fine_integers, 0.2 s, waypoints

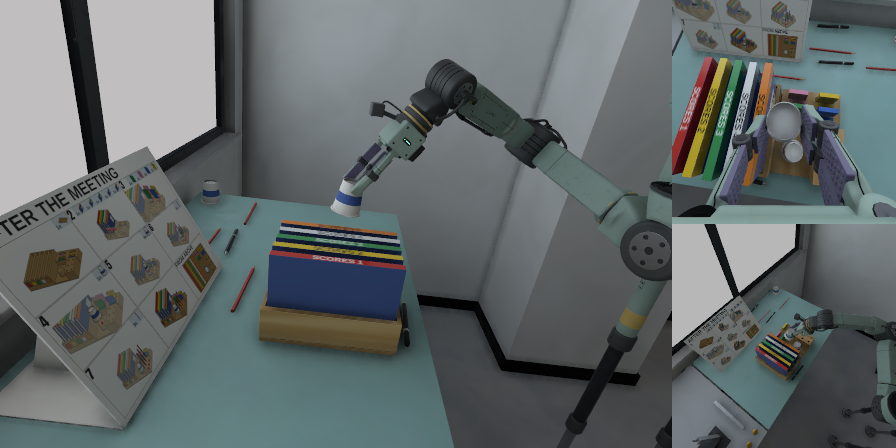R 799 -66 1028, 58 10 -81, 16 -99 -1, 41. Base. Camera 813 675 1269, 2 -91 -41, -99 -7 10
79890,-6647,102800,-29278,-2333,-9504,4143,0,0,0

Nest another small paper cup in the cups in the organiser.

76586,-9462,95352,-30329,-711,-7874,4100,-72,-11,-2
